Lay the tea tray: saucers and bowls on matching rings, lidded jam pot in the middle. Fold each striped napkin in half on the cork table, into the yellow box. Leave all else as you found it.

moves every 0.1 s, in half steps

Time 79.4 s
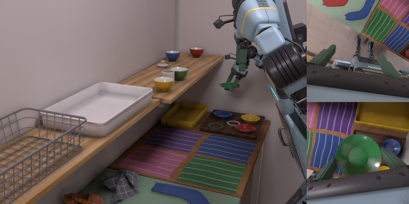C519 R602653741458591499499501600107e694632738 L574579566500600500511500599110e590562501

R514574512e531516474
R509574509500498500500e526512479
R507576507e522518481
R503570506500498502500e516510484
R502576504500496500500e511508489
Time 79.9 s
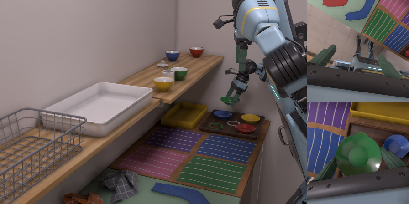C519 R604673743458591498496500600107e701636732 L574579566500600500511500599110e590561500

R502576504e511514489
R502572502e507510491
R502570502500498500500e507508493
R502556502e501508496
R502540502e500504498
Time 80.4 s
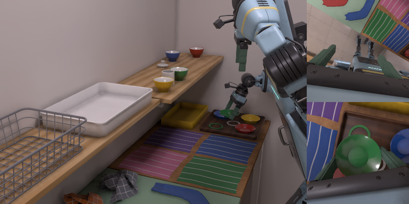C519 R604691744458591497494501600107e703639730 L574579566500600500511500599110e590561501

R502522502e502504498
R500508500
hold
hold
hold
R496500500
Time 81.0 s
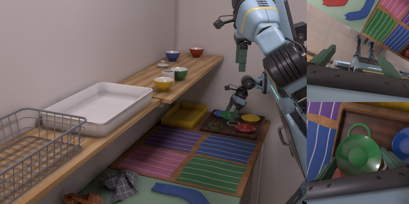C519 R604693744458591497495501600107e703639730 L574579566500600500511500599110e590561500

R488504501
R472510503
R456514504
R448516505502498500500e452498532
R448516505
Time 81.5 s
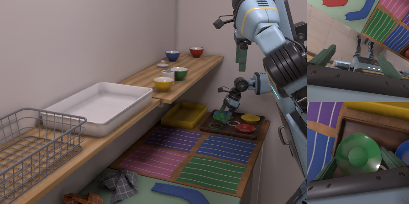C519 R594697745458591497494500600107e694639736 L574579566499600500511500599110e590561500

R454516504e452480532
R462518503e456468532
R476522503e469466524
R490526501e476470517
R498522500e485480510
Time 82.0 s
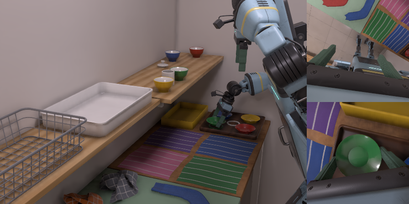C519 R587702746458591498494500600107e684631744 L574579566500600500511500599110e590561501

R502518500e493488505
R500512500e495488505
R502510498e493488505
R500506498e493488505
R500502500e493486505
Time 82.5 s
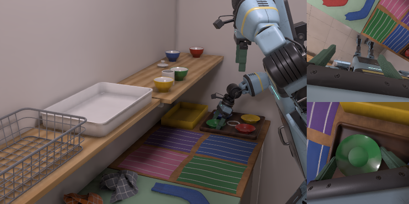C519 R587706746458591498494500600107e681628745 L574579566500600500511500599110e590561500

hold
hold
hold
hold
R498500500500500500510
hold
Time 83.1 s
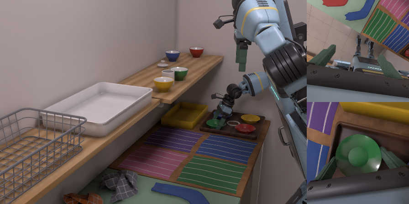C519 R587706746458591498494500600110e681627746 L574579566500600500511500599110e590561501

R500498500e496492502
hold
hold
hold
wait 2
R500498500
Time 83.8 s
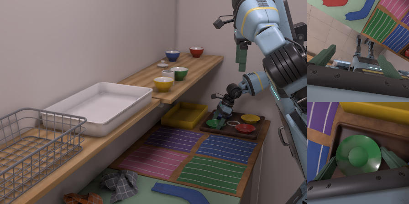C519 R587706746458591498494500600110e680626746 L574579566500600500511500599110e590561501

R500494500e500490502
R500486498e502486502
R502478498
R502470498
R503462496500502500500
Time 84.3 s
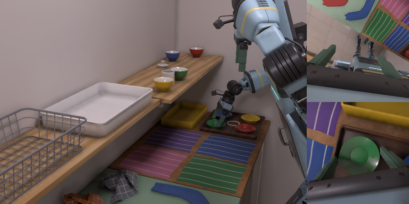C519 R587701745458591498494499600110e682624746 L574579566500600500511500599110e590561501

R512450482500506498500
R522438467500510496500
R529430458500512496500e538506481
R530424454500512496500e536506481
R528420454499512494500e525502487 Le502498498
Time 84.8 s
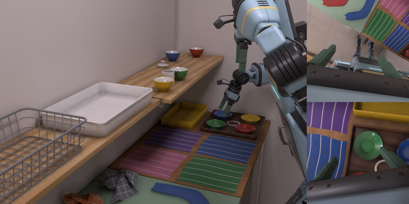C519 R594681735461592502504500600110e691625741 L574579566499600500511500599110e590561500

R523420457499514494500e509500493
R509418463500512496500e494498503
R496410470500512498500e475496511
R489408473498512498500e458492521
R488410471498510496500e449488525 Le496504500
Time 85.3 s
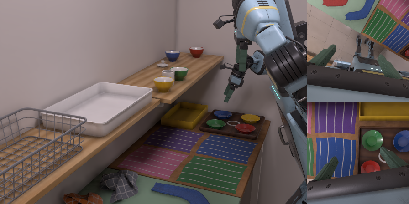C519 R595657726464593506516500599110e688624743 L574579566499600500511500599110e590561500

R486408471500510498500e441482528
R488410471500512498500e433482529
R487404473500512498500
R489408473498512496500
R487408473498512498500
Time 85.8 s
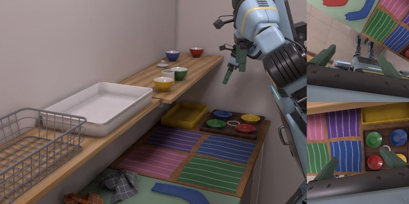C519 R592631719466594510527500596110e670617750 L574579566500600500511500599110e590561501

R483412480500510498500
R469416496502510502500
R455422512503512506500
R447426525503512508500
R442430534503512508500
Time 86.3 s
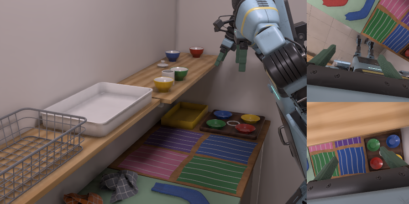C519 R583611720465592514537500593110e650606751 L574579566500600500511500599110e590561500

R437442542503512508500e455468492
R434456551503512508500
R433472559503510506500
R430486565504510503500
R428494570504512503500
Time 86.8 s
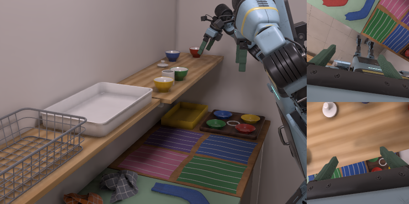C519 R563600736462590521547500588110e638600749 L574579566500600500511500599110e590561500

R426496570502512504500
R426496570502512504500
R428496570502512504500
R430496569504512503500e462480483
R432496567505510505500
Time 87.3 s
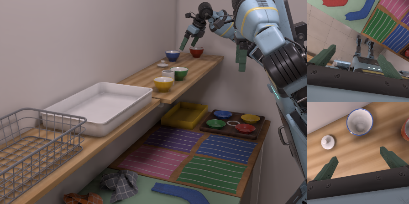C519 R544598755463589526557500582110e627596745 L574579566500600500511500599110e590561500

R439500560502508504500
R450510551502506502500
R457516544
R461518539
R464516535
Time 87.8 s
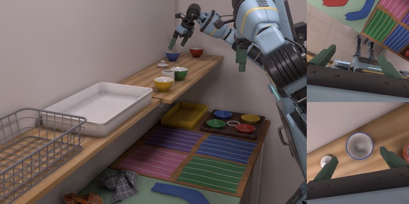C519 R531601768463589528560500580110e616593740 L574579566500600500511500599110e590561501

R470514530
R480510521
R491504509
hold
hold
R500500502
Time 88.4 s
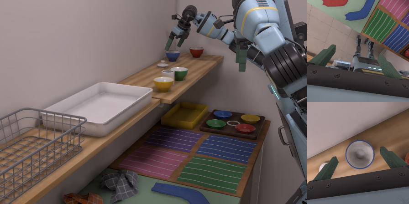C519 R528603771463588528560500580110e612592737 L574579566500600500511500599110e590561501

hold
hold
R500502500
R498508500500500500497
R496518502
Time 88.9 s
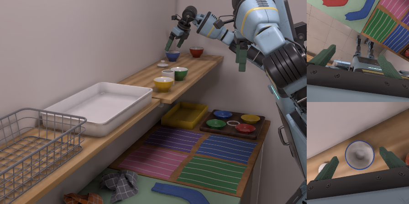C519 R527604772463588528560500580107e612593738 L574579566500600500511500599110e590561501

R495526505
R495530507
R497530506500500502496
R497530506
R495528505
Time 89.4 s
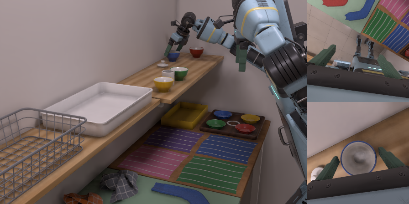C519 R526612773462588528560500580103e614597740 L574579566500600500511500599110e590561501

R496520502
R498512502
hold
hold
hold
R500500500500500500495
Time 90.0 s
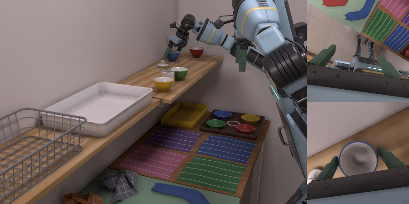C519 R526614774462588528560500580103e614598740 L574579566500600500511500599110e590561501

hold
R500500500500500500495
R500500500500500500495
hold
R500500500500500500495
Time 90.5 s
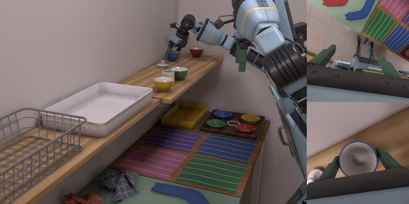C519 R526614774462588528560500580088e614598740 L574579566500600500511500599110e590561501

hold
R500500500500500500495
hold
R500500500500500500495
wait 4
R500498500
R500496500
R502490500
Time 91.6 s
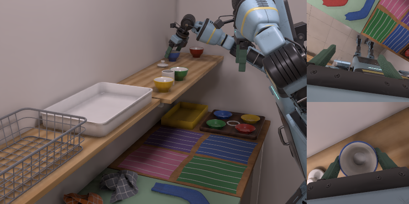C519 R526614774462588528560500580084e614598740 L574579566500600500511500599110e590561501

R506484497
R515482490498500500500
R526484483
R543490472
R554494465
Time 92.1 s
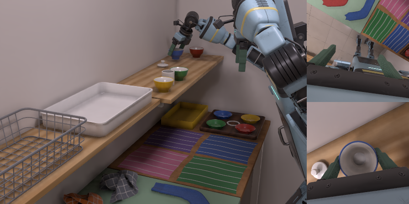C519 R531610770462588528560501580084e619598742 L574579566500600500511500599110e590561501

R562496462500500498500
R563498460
R561498458
R561498460
R558498462
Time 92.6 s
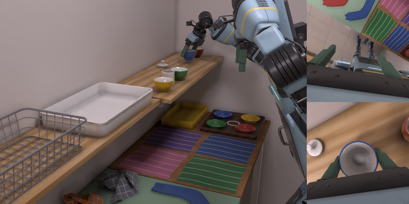C519 R548609759462588529560500580084e633602748 L574579566500600500511500599110e590561501

R548500468
R530500480
R513500490
R503500496
hold
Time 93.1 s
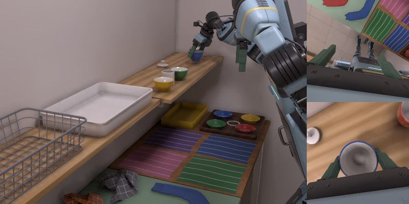C519 R555609754462588528560500580084e638604749 L574579566500600500511500599110e590561501

hold
R502500500
R506500497
R519500492
R536498485
R556496479
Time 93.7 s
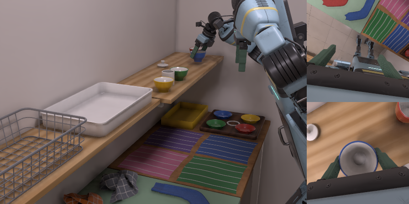C519 R560609752462588528560500580084e642605750 L574579566500600500511500599110e590561501

R569498471
R577498468
R581498468
R580498466
R578500466
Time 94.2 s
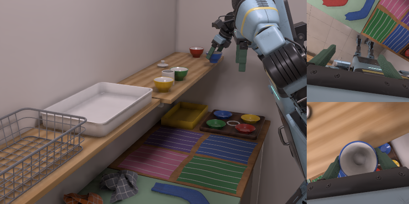C519 R580609744462588529560500580084e655609751 L574579566500600500511500599110e590561501

R573504473
R566512482498502498500
R552532495498504498500e565516490
R540552511498506500500
R529566523500508500500
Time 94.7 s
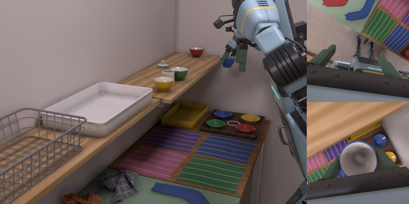C519 R596616740463588529562500578084e672614749 L574579566499600500511500599110e590561500

R524572529500508500500
R520574534500508500500
R522576533500510500500
R522576531500510500500e555516473
R522576531500510500500e549516474
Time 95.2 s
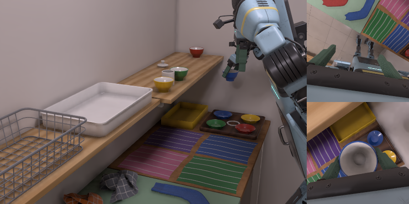C519 R602637749466588532569500573084e690619742 L574579566500600500511500599110e590561501

R520576534500510500500e545512474
R520574534500510500500e541510477
R520576532500510500500e532512480
R516574532500510502500
R514580534500510500500
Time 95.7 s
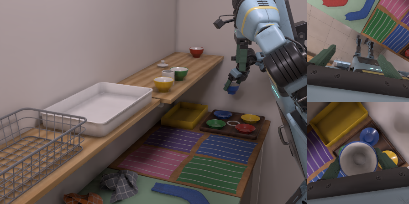C519 R607658758469588535575501566084e700622736 L574579566500600500511500599110e590561500

R510576535500510500500
R506576535500510500500e502508498
R506576535500510500500e492508503
R506574533500508500500e491506505
R504570532502508500500e489506507
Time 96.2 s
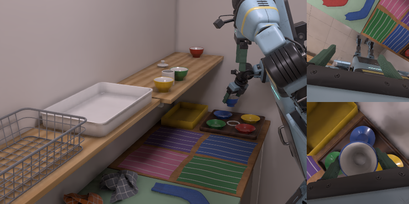C519 R609679768472588537581501559084e700622736 L574579566499600500511500599110e590561500

R505560526502508500500e487506508
R504542520500506500500e489506505
R503524512
R503510506
hold
